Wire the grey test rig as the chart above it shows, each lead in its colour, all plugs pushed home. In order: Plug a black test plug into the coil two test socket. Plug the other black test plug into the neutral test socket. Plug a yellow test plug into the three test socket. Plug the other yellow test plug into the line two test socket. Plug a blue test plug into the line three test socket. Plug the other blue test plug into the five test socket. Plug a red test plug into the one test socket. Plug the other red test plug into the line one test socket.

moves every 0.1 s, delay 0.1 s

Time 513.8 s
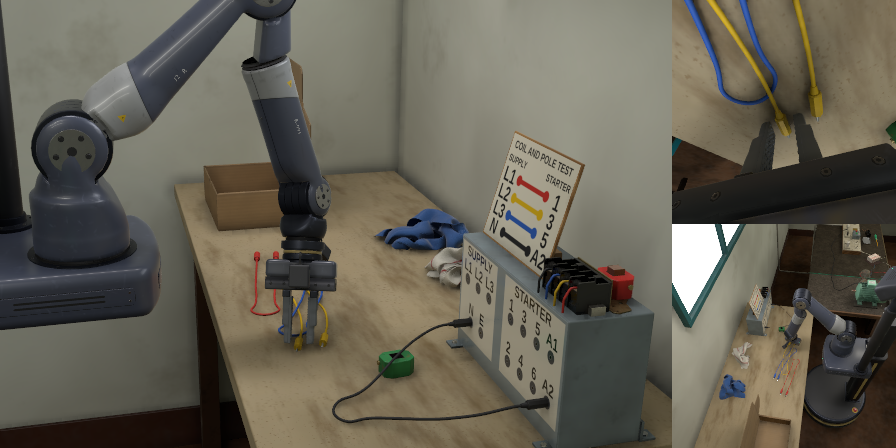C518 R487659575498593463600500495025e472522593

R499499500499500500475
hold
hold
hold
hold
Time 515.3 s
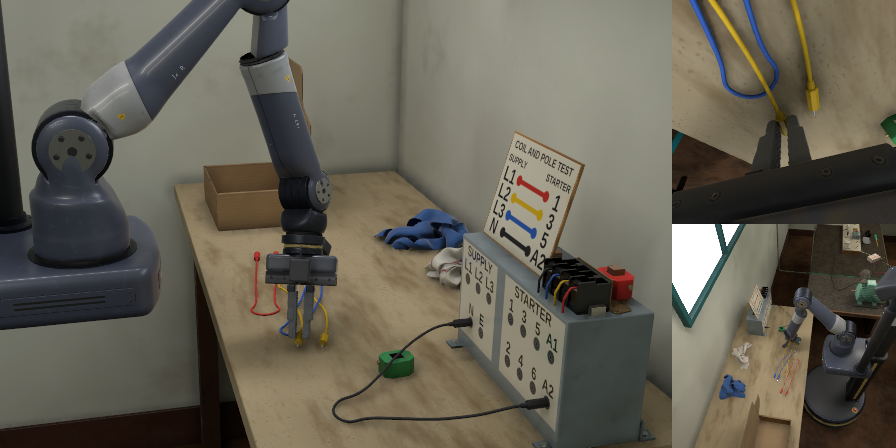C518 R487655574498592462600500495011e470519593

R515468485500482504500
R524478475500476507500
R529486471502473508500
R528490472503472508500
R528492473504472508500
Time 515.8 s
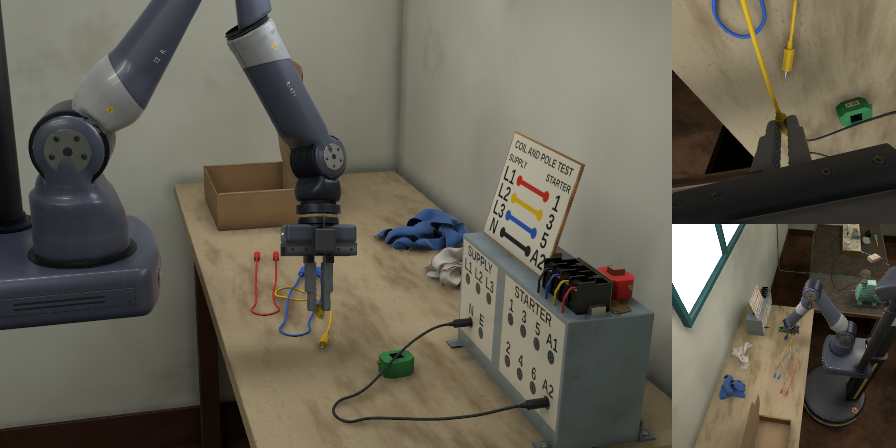C518 R497640565503593464595509531011e461509583

R529492473506471507500
R529493473508471505500
R528494474509471503500
R530495474509471501500
R530495475509472498500
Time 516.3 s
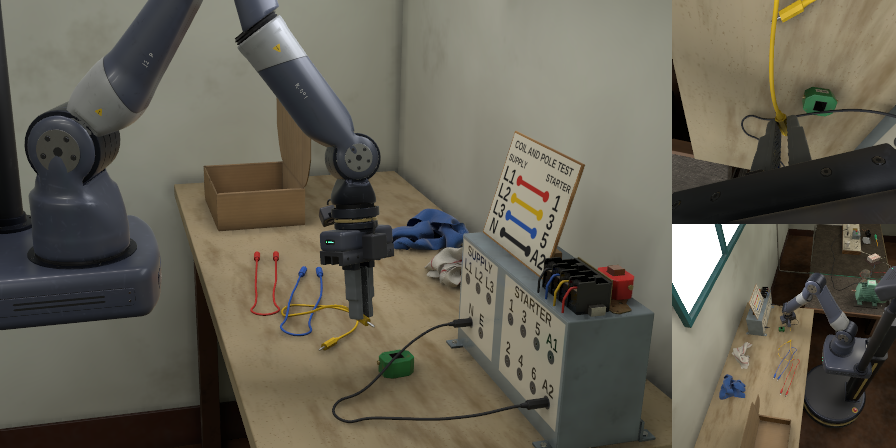C518 R512637550508597478564512576011e462509569

R530494475508472496500
R531493475507471495500
R532494476506471493500
R532494477504471491500
R535494477501472488500
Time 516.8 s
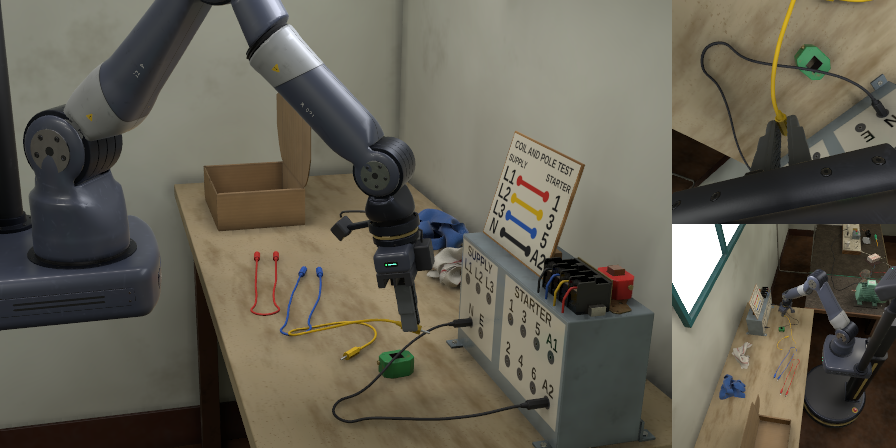C518 R530634536521598500517496599011e464514555

R538493477498475486500
R540494481497482488500
R540495486497488492500
R531497494
R521498500499498499500
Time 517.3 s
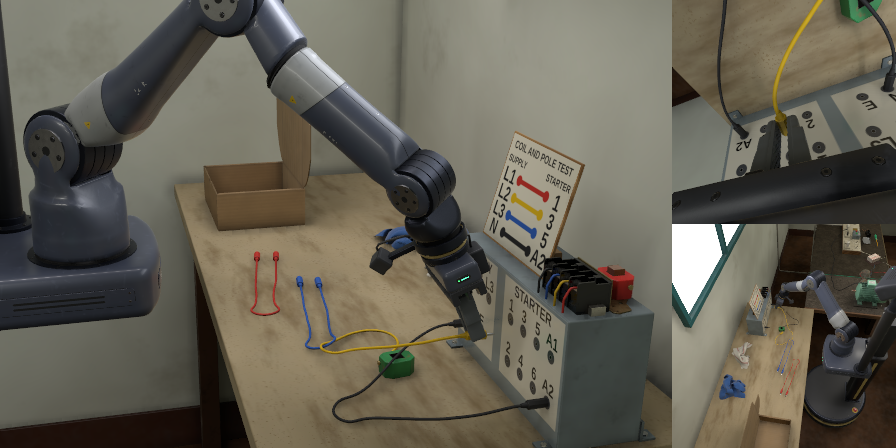C518 R551631525537592510477499597011e469523547

R510498502
R502499501500500499500
hold
R499499500
hold
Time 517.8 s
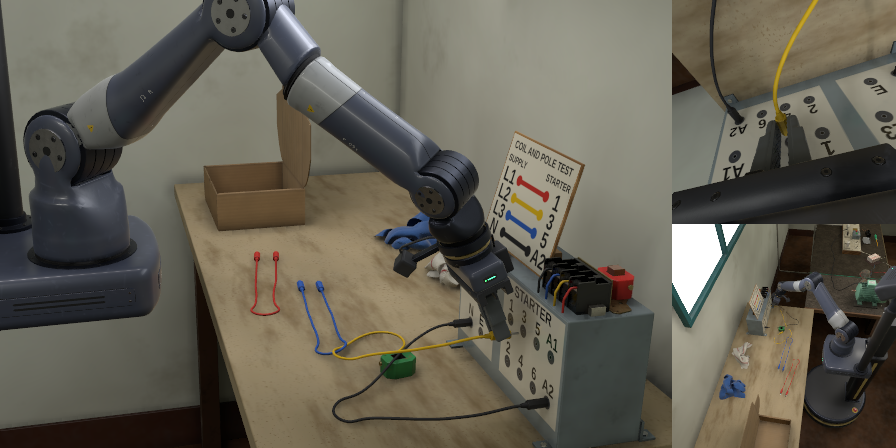C518 R556630525538592510475500597011e472527547

hold
hold
hold
R501498501
R503498502
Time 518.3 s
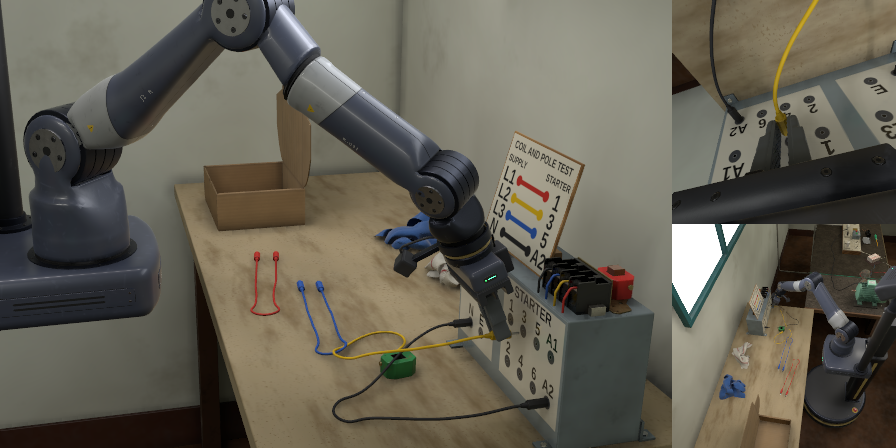C518 R557630525538592510475500597011e472527547

R504499502
R505499502
R505499502
R505499502
R505499502
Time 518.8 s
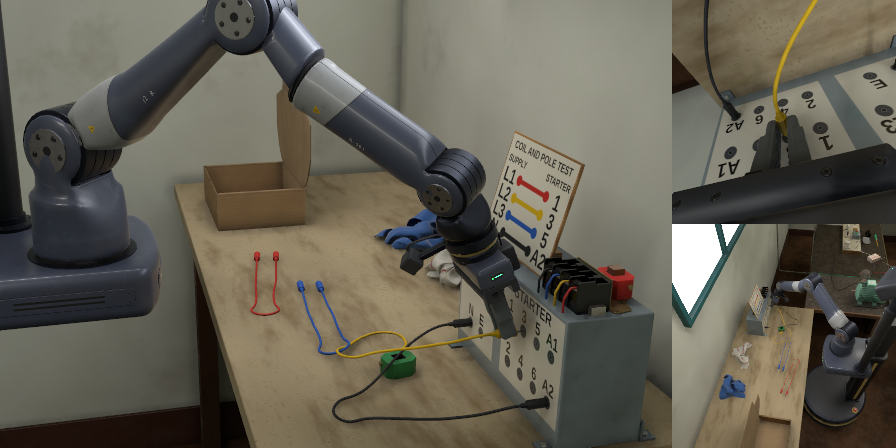C518 R559630526538592510475500597011e473528547

R506499502
R506499502
R507499502
R509500502
R509500502
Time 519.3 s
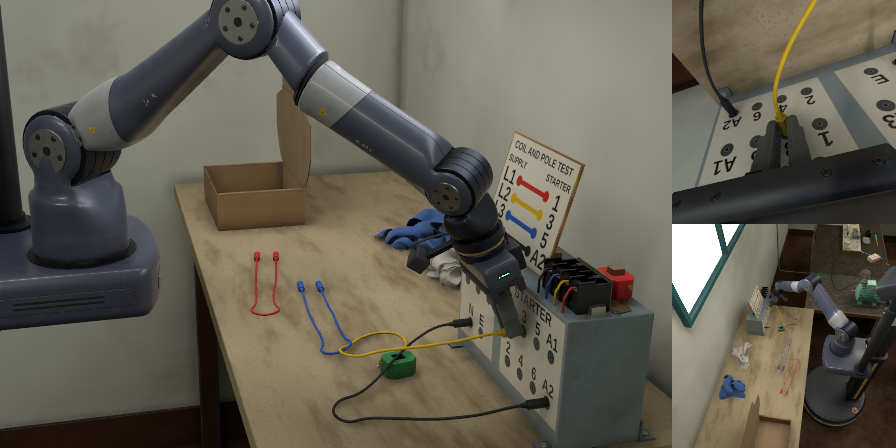C518 R561630526537592510475500597011e474530548

R510499503
R512499503
R501500500500500500500
R501500500500500498500
hold
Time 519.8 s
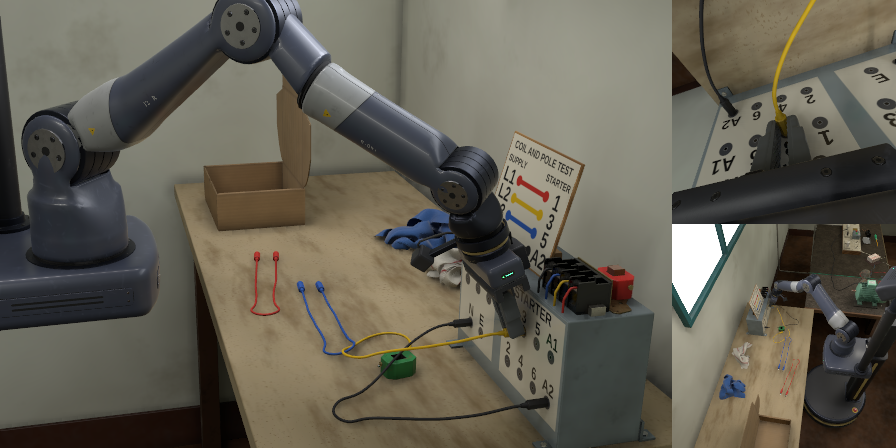C518 R561630526535593510475500597011e475530548

hold
hold
hold
R501499501500500498500
hold
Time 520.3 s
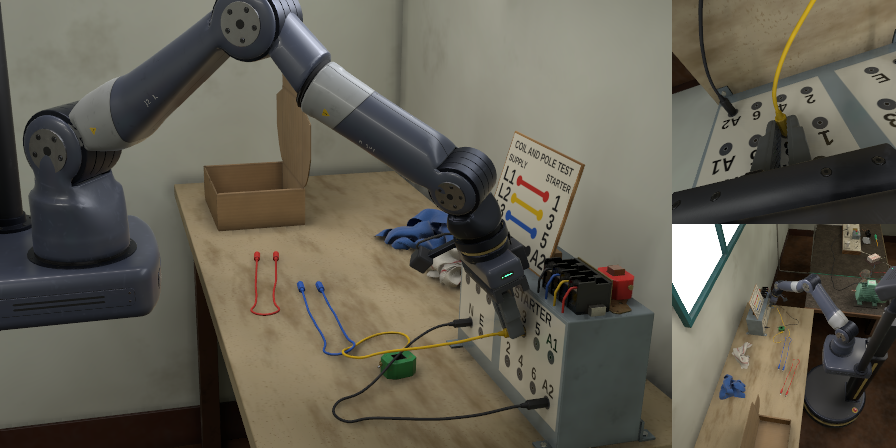C518 R561630526536593510475500597011e475530548

hold
hold
hold
hold
hold
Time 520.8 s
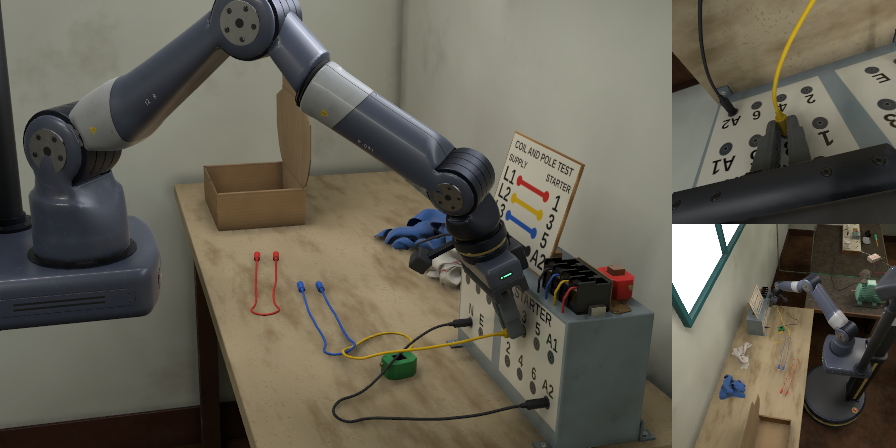C518 R561630526537592510475500597011e474530548

hold
hold
hold
hold
hold
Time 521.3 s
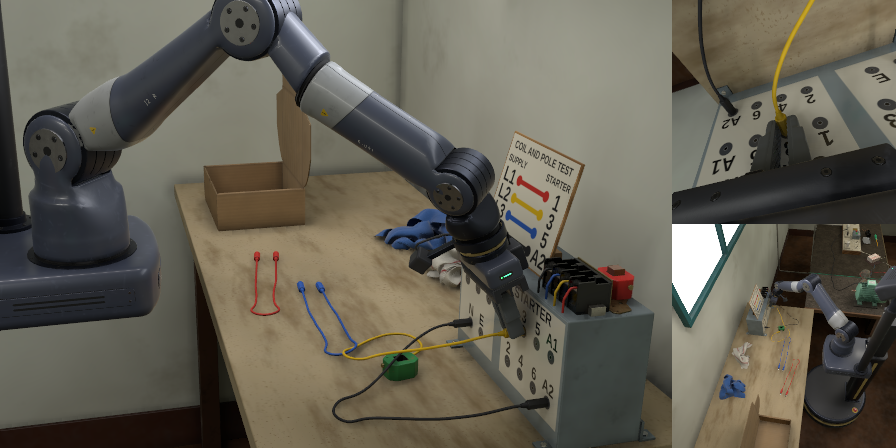C518 R561630526537592510475500597011e474530548

R499499500500500500500
hold
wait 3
R499499500500500500514
hold
hold
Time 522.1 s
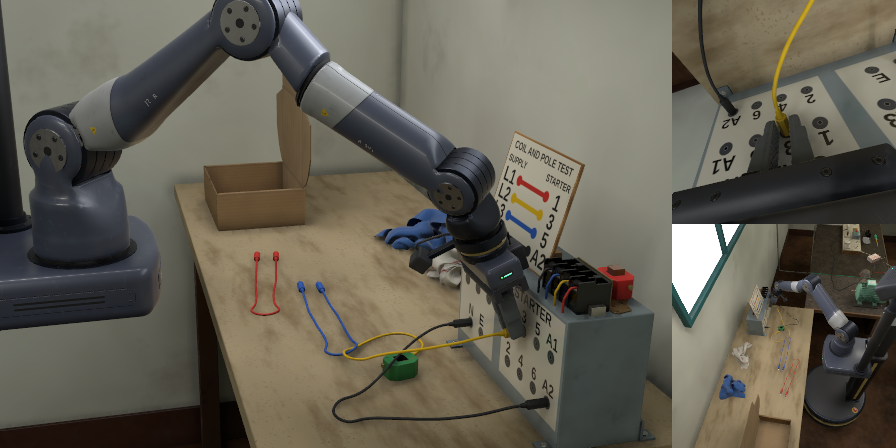C518 R561630526537592510475500597020e474530548

hold
R498495500500500499500
R494487500
R486483506500505500500
R477484516501512501500
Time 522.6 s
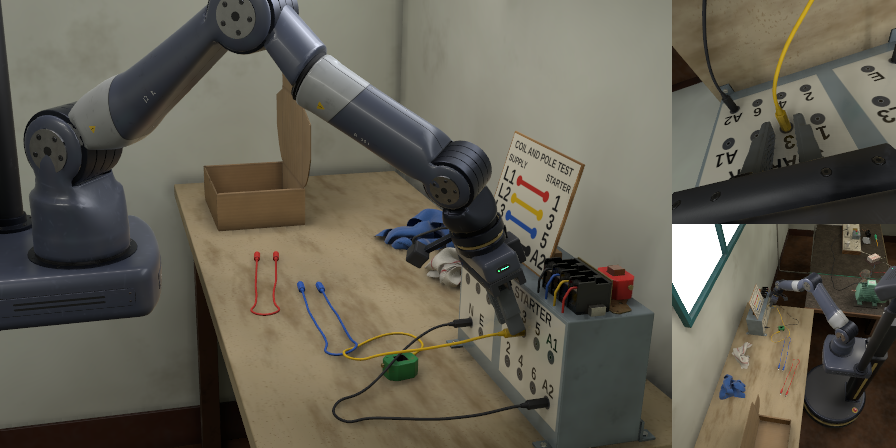C518 R560627526538592509476500597025e473528548

R475490523501520502500
R478498522500528504500
R481505520499532504500
R483507518498533503500
R484506518498533502500
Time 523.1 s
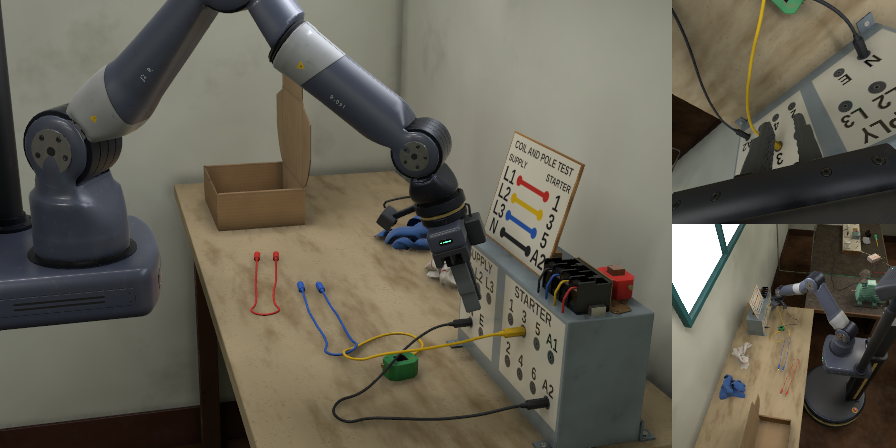C518 R548625537534594492522500597025e467516558

R485507518498534501500
R485508517497534499500
R485508517497534498500
R485508518497534497500
R485509518498534497500
